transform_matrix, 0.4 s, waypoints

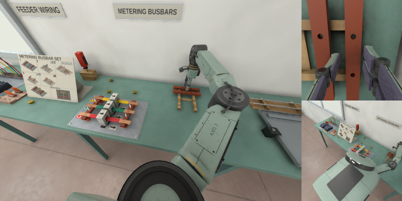R 879 -123 50, 0 0 -100, 100 1 0, 38. Base. Head 12 45. Camera 236 17 501, 69 15 -71, 21 -98 0
matrix: -0.012 1.000 -0.002 0.879 1.000 0.012 0.002 -0.123 0.002 -0.002 -1.000 0.050; gripper: 0.038
base: 0.000 0.000 0.000
head: 0.209 0.784

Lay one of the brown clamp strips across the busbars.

matrix: -0.009 1.000 -0.001 0.881 1.000 0.009 0.002 -0.121 0.002 -0.001 -1.000 0.042
